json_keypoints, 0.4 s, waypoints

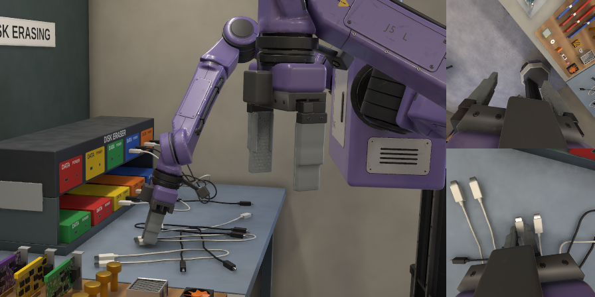R 526 -78 882, 27 8 -96, 31 -95 1, 16. L 257 522 1161, 0 0 -100, 48 -88 0, 94. Base. Camera 281 1201 1292, 7 -99 -16, -100 -7 2
{"right": {"points": [494.1, -87.1, 997.0, 520.7, -60.6, 881.7, 531.7, -94.8, 881.9]}, "left": {"points": [257.5, 522.6, 1280.9, 284.9, 472.5, 1160.9, 229.8, 572.3, 1160.9]}, "base": [0.0, 0.0, 0.000]}

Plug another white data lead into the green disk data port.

{"right": {"points": [543.4, -49.0, 1037.8, 575.8, -37.4, 922.4, 577.0, -57.3, 922.4]}, "left": {"points": [257.1, 522.5, 1281.0, 284.6, 472.4, 1161.1, 229.6, 572.2, 1160.9]}}
